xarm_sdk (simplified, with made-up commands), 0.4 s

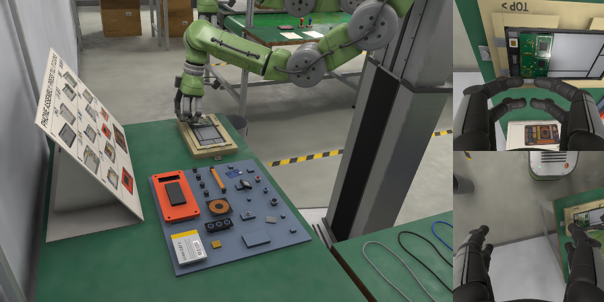R 472 -242 213, 0 0 -100, 0 100 0, 126, tips 18 -74 147, 18 74 147, -18 74 147, -18 -74 147. L 552 -10 33, 18 10 -98, -24 97 5, 14, tips 18 15 131, 18 -15 131, -18 -10 128, -18 10 128. Camera 558 938 537, -12 -83 -54, -99 12 5
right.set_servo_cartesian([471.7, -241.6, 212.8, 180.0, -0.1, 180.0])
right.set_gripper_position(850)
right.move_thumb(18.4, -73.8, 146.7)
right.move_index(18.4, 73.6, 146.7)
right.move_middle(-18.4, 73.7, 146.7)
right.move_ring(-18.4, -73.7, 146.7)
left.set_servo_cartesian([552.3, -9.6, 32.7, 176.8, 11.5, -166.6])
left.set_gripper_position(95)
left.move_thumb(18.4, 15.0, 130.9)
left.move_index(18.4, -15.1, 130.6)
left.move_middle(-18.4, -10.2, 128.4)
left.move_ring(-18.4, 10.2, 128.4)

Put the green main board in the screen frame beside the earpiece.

right.set_servo_cartesian([471.8, -241.6, 212.7, 180.0, -0.1, 180.0])
left.set_servo_cartesian([550.6, -11.4, 31.4, 176.8, 11.5, -166.6])
left.set_gripper_position(0)
left.move_thumb(18.4, 11.0, 128.8)
left.move_index(18.4, -9.7, 127.5)
left.move_middle(-18.4, -10.9, 128.4)
left.move_ring(-18.4, 10.9, 128.4)
